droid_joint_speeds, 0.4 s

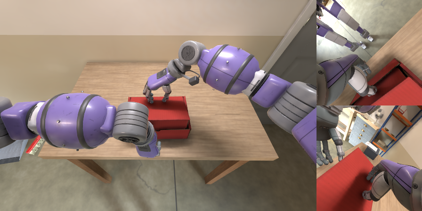R joints 87 25 -70 78 92 -65 -49, 524 1 113, 1 1 -100, -1 100 1, 35, tips 15 22 124, 22 71 125, 4 71 125, -12 72 121. L joints 85 34 -91 128 50 -81 -94, 381 24 87, 73 -23 -65, 67 1 75, 42, tips 17 -19 124, 21 -76 126, 4 -76 125, -13 -76 122. Torso joints 449. Base. Head 0 52. Camera 153 0 547, 62 0 -79, 0 -100 0

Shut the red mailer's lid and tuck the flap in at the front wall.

[0.00, 0.00, 0.00, 0.00, 0.00, 0.00, 0.00, 0.64, 0.000, 0.000, 0.000, -0.002, -0.001, 0.002, 0.000, 0.000, 0.000, 0.000, 0.000, 0.000, -0.01, 0.01, -0.01, 0.05, -0.02, -0.03, 0.03, 0.47, -0.005, 0.007, 0.001, 0.000, 0.000, 0.000, 0.000, 0.000, 0.000, 0.000, 0.000, 0.000, 0.000, 0.000, 0.000, 0.000, 0.00, 0.00]
